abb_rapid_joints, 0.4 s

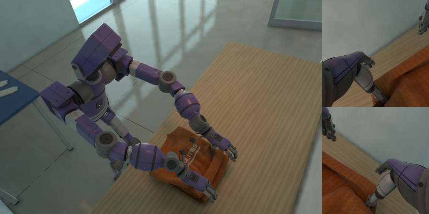R joints 109 11 -100 40 -126 33 -128, 784 -85 95, 26 2 -97, 96 5 26, 96, tips 15 -9 124, 20 102 125, 5 104 127, -14 103 123. L joints 106 16 -91 46 43 -40 57, 779 126 95, 26 2 -97, -97 -5 -26, 96, tips 16 12 123, 21 -104 125, 3 -102 126, -13 -102 124. Torso joints 415. Base. Camera 948 -466 1134, -45 50 -74, 81 58 -10
T_ROB_R: MoveAbsJ [108.7,10.6,-100.2,39.8,-125.9,33.4,-128.5], vmax, fine, tool0;
T_ROB_R: g_MoveTo 96.0;
T_ROB_R: Set_thumb [15.4,-8.6,124.1];
T_ROB_R: Set_index [20.4,101.9,125.4];
T_ROB_R: Set_middle [4.5,103.7,126.5];
T_ROB_R: Set_ring [-14.1,103.0,123.0];
T_ROB_L: MoveAbsJ [105.8,16.1,-91.5,46.0,42.8,-40.4,56.8], vmax, fine, tool0;
T_ROB_L: g_MoveTo 96.0;
T_ROB_L: Set_thumb [16.0,12.4,122.9];
T_ROB_L: Set_index [20.7,-104.4,124.7];
T_ROB_L: Set_middle [3.3,-102.1,126.5];
T_ROB_L: Set_ring [-13.5,-101.7,123.9];
Set_torso [414.8];
Set_base [0.0,0.0,0.0];

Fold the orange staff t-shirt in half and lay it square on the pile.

T_ROB_R: MoveAbsJ [109.0,10.0,-99.8,38.5,-124.5,33.4,-130.2], vmax, fine, tool0;
T_ROB_R: Set_thumb [14.0,-28.0,115.6];
T_ROB_R: Set_index [21.4,105.9,124.4];
T_ROB_R: Set_middle [3.9,106.8,125.8];
T_ROB_R: Set_ring [-12.9,106.7,121.3];
T_ROB_L: MoveAbsJ [106.3,15.6,-91.1,45.0,43.7,-40.5,55.4], vmax, fine, tool0;
T_ROB_L: Set_thumb [16.3,27.3,117.2];
T_ROB_L: Set_index [21.4,-105.9,124.7];
T_ROB_L: Set_middle [3.6,-106.9,125.5];
T_ROB_L: Set_ring [-12.3,-107.1,121.6];
Set_base [-0.2,0.1,0.0];
